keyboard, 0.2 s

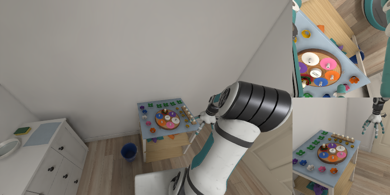R 434 648 446, 0 100 0, -99 0 -13, 158, tips 0 -90 147, 85 -28 147, 53 73 147, -53 73 147, -85 -28 147. Base. Camera 906, 0 63 78, 100 0 0

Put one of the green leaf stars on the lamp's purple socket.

-
